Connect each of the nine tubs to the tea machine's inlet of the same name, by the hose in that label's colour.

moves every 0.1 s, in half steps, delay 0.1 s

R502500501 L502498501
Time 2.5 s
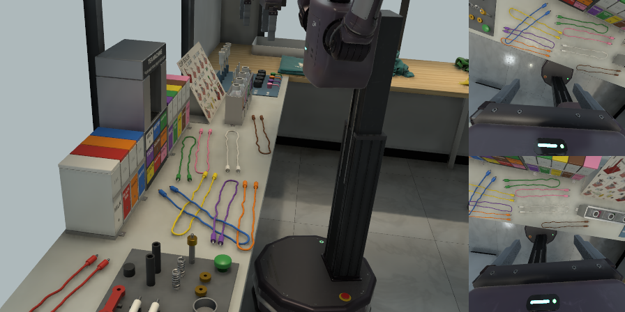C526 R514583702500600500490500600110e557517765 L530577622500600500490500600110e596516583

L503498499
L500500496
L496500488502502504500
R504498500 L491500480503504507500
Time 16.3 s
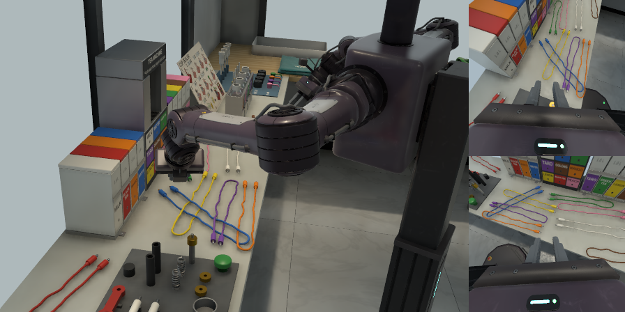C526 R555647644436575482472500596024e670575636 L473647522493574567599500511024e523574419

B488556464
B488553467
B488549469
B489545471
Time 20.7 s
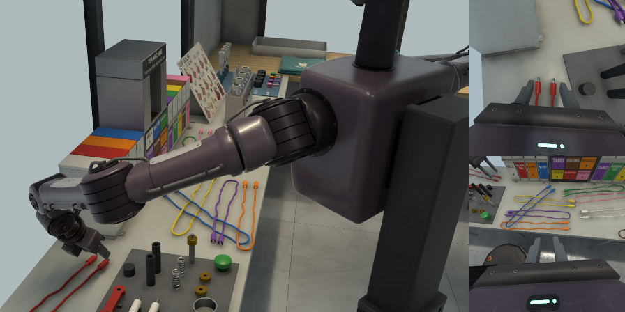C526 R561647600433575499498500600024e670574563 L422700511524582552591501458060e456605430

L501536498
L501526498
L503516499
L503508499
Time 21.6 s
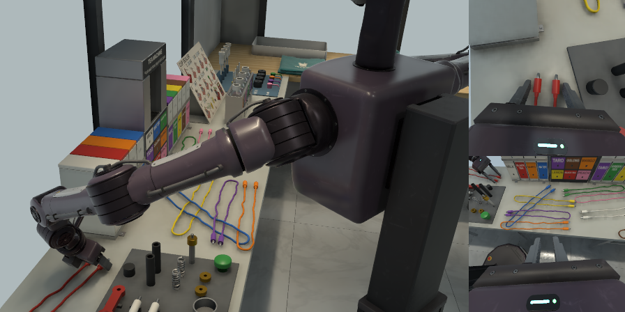C526 R561647600433575499498500600024e670574563 L422707511524582552591500458064e457609435

L503504499500500500460
hold
hold
hold
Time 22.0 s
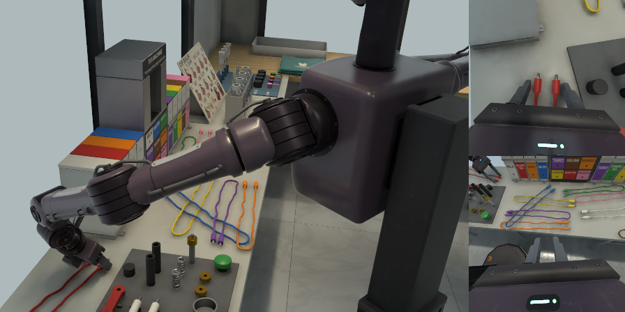C526 R561647600433575499498500600024e670574563 L422707511524582552591500458064e457609435

L503504499499500502460
L503504499499500502460
L500504500502500501468
hold
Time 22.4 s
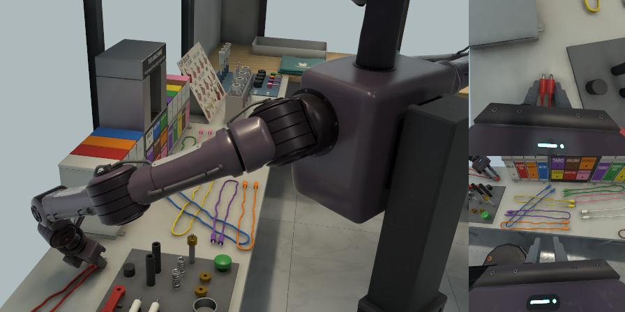C526 R561647600433574499498500600024e670574563 L422707511524582552591500458030e457609435

hold
hold
hold
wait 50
L501484498e495486492
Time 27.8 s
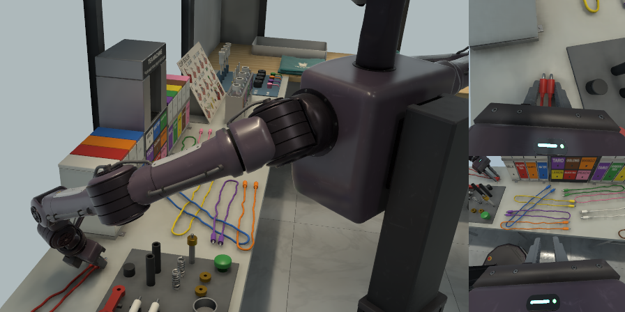C526 R561647600433574499498500600024e670574563 L422707511524582552591500458030e457609435

L501462498
L502428501503500499500
L504404500504500498500
L505390503507500497500
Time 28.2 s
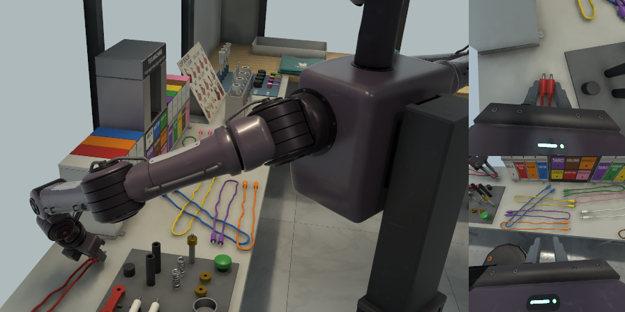C526 R561647600433575499498500600024e670574563 L422700511524582553591501458030e456605430

L507390507510500495500
L506392509513500494500
L507394511513502494500
L507392511514502492500
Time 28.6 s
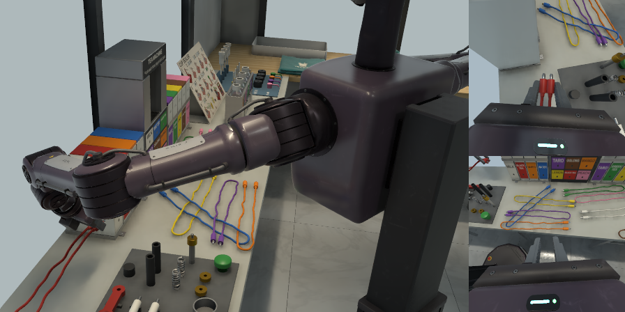C526 R561647600433575499498500600024e670574563 L423676513526577558591501458030e456597421

L509390512514500492500
L509392515513500494500
L512394522511502493500
L517400534509502494500e493480512
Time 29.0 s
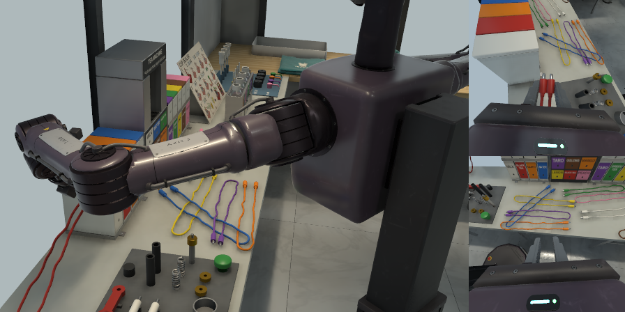C526 R561647600433575499498500600024e670574563 L424652516530569566591501458030e456591416

L521404546507502497500
L526412556506504499500
L531420564503504499500
L532424567500504500500
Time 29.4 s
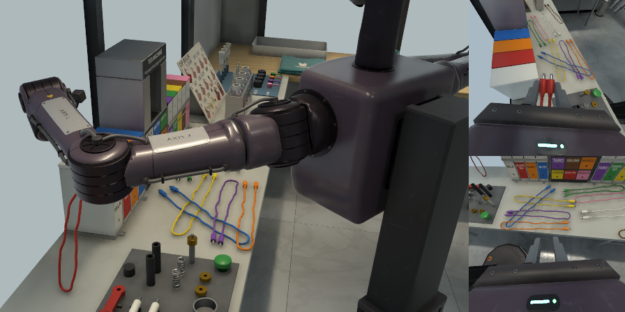C526 R561647600433575499498500600024e670575563 L428631526533565569590500456030e455587420

L533426568500504500500
L532428569500504500500
L538428568500504500500e489466564
L550432559500504500500e494468552
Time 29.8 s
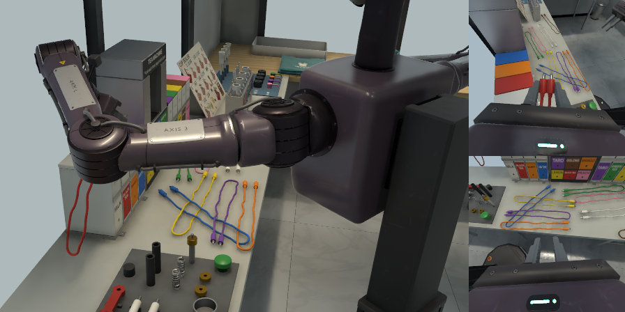C526 R561647600433575499498500600024e670575563 L435615541535565568589500454030e451585432

L566440550502504501500e497480538
L582460527
L589476503
L574490491
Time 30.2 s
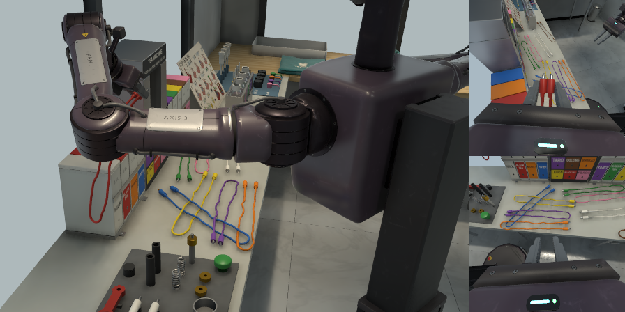C526 R561647600433575498498500600024e670574563 L449603552537565567587501451030e450580439

L548498490
L523500493
L507500497
hold
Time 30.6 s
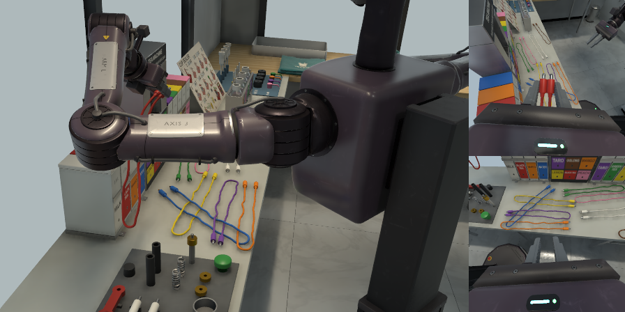C526 R561647600433574499498500600024e670574563 L461602551537564567587501451030e451582436

hold
hold
hold
L500498496
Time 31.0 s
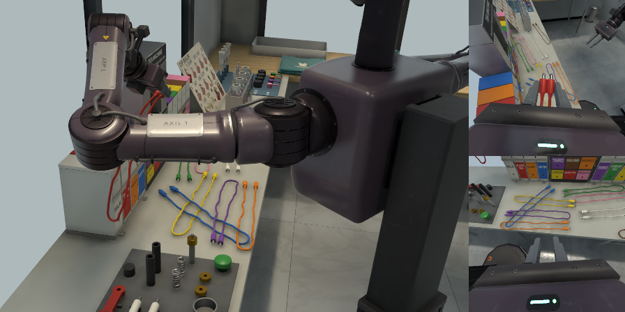C526 R561647600433575499498500600024e670574563 L461602551537564567587500451030e451582436

L499500494
hold
hold
hold
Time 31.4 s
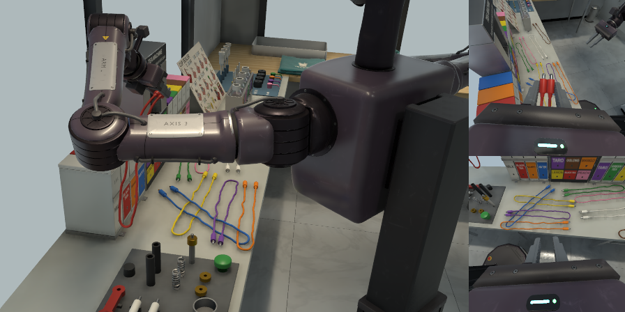C526 R561647600433575499498500600024e670574563 L460602551537564567587500451030e451582435

hold
hold
hold
hold
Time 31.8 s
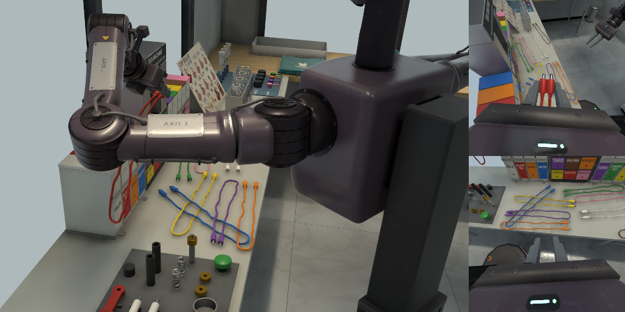C526 R561647600433575499498500600024e670574563 L460602551537564567587500451030e451582435

B501497502
B503491506
L503498499 B506484511
B508478515
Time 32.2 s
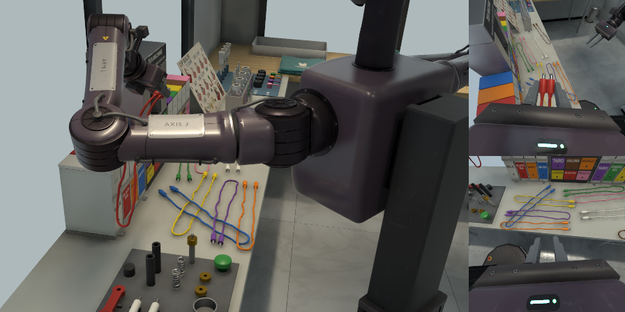C526 R560647601433575498497500600024e670574565 L460602551537564567588500452030e452582436

B510473519
B513467523
B515462527
B517458531
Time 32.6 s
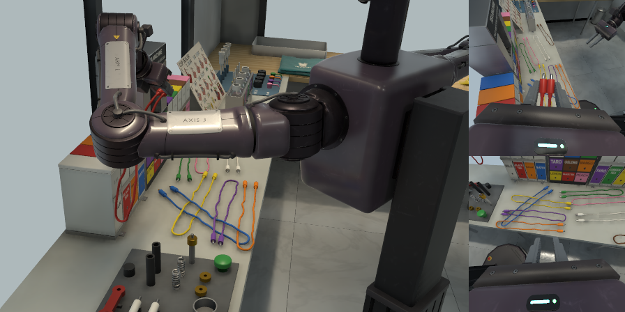C526 R559647611434575494491500600024e670574581 L462602555533564569590500457030e459582440

B518453534
B520449536
B521446539
B523443541
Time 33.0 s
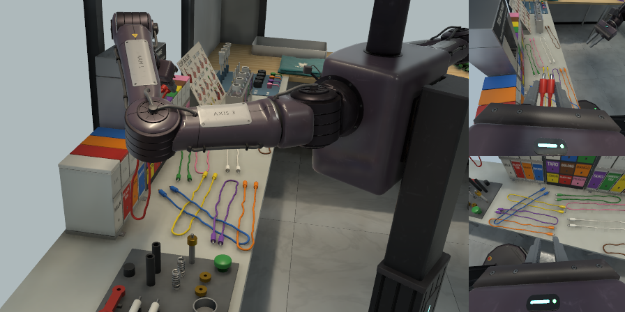C526 R554647628435575488481500598024e668574609 L463602562525564572594500467030e473582447

B524440543
B525438544
B526437545
B526437545
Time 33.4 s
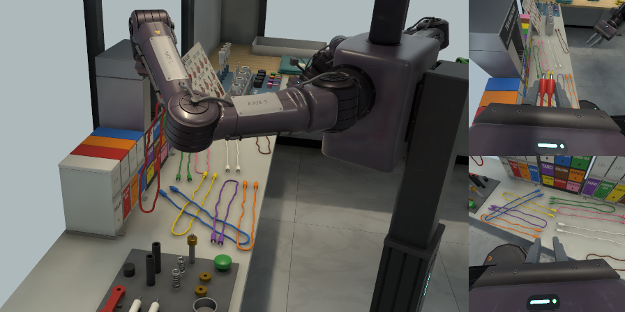C526 R545647649437575479468500595024e660574645 L464602572516564575598501479030e488582459

B526437545
B525438545
B524439544
B524440543
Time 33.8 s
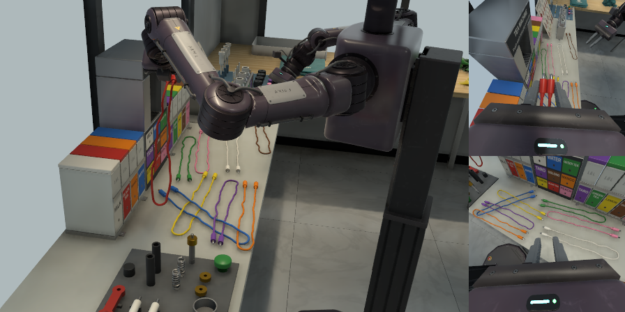C526 R533647670440574470456500590024e648574682 L463602583505564576600501493030e503582474

B523442541
B522445539
B520449537
B519453534
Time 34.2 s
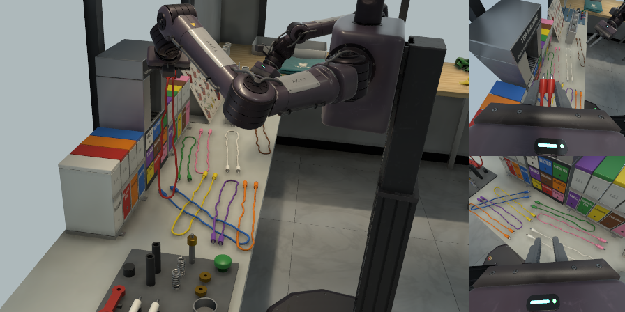C526 R520647688444574463444500583024e632574714 L461602592495564576600501506030e515582489

B517458531
B515463527
B512467523
B510473519
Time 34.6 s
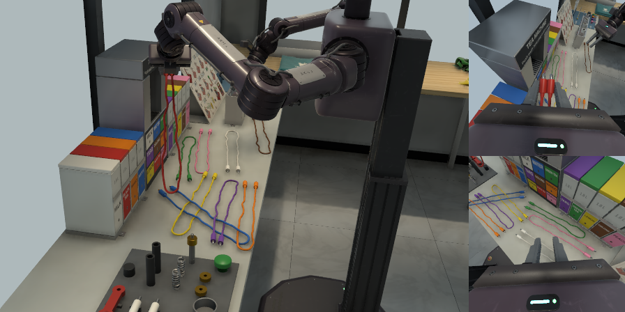C526 R508647699448574458437500577024e617574737 L459602599488564575599500515030e522582501

B508479515
B506485511
B503490507
hold
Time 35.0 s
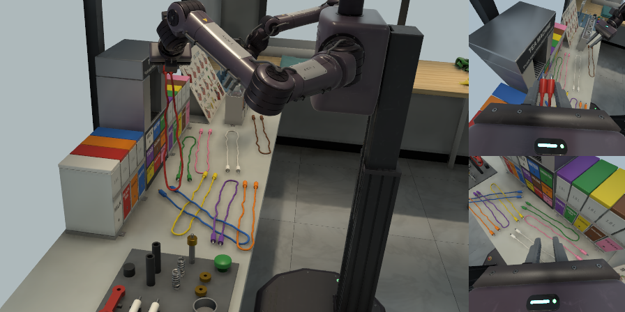C526 R502647705450574455433500574024e609574747 L458602602484565575598501520030e526582508

hold
hold
hold
hold
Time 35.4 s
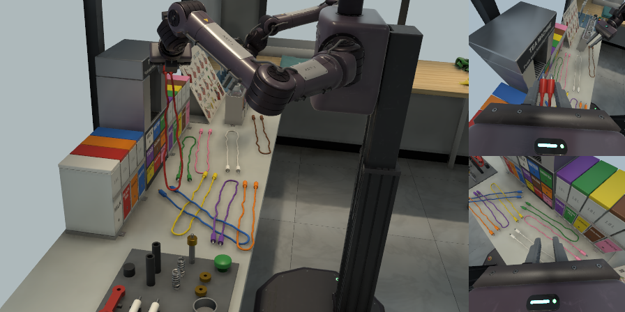C526 R501647705451575455433500574024e608574748 L458602602484564575598501521030e526582508

hold
hold
L506498499
L523498498500502500500
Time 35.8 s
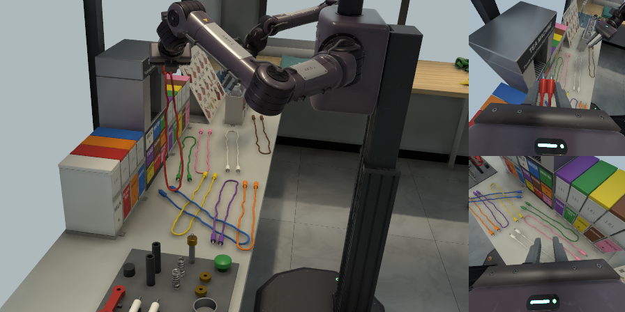C526 R501647705451575455433500574024e608574748 L457602602484564575598500521030e526582508

L543498498500504500500
L574498501500508500500
L599500503500512500500
L610500504500514500500
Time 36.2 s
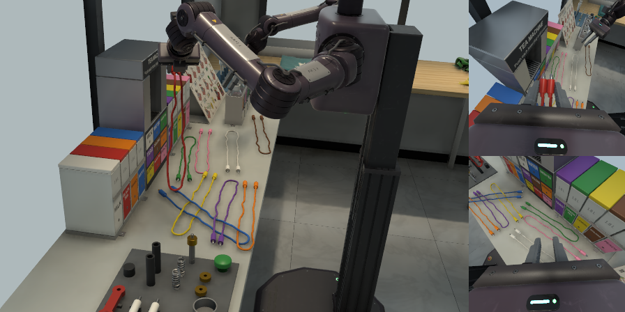C526 R501647705451575455433500574024e608574748 L466602602486565575598501518030e530583505

L612504508500514500500
L602524518498514499500
L586546532497512498500
L554568545496508500500
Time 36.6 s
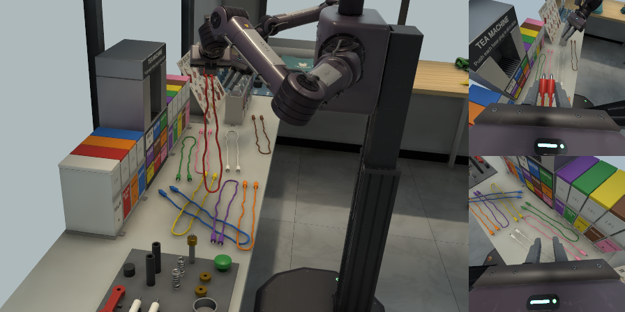C526 R501647705451574455433500574024e608574749 L490604605493565576600501508030e541584498

L526582556494504499500e465524523
L510588560494502499500e451526533
L502590558493500500500
L503588556492500502500
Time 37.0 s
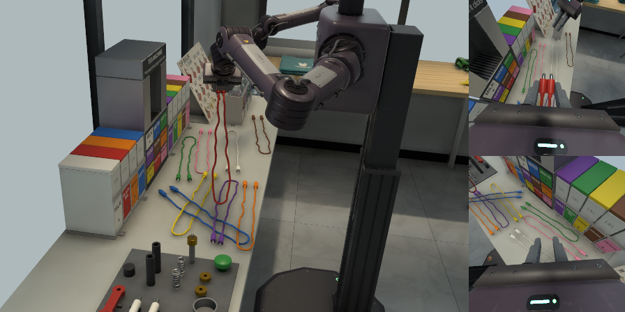C526 R501647705451575455433500574024e608574749 L497621617497568573600500504030e535588502

L503588556492500502500
L502588558493500500500
L502590558491500499500
L500590557491498499500
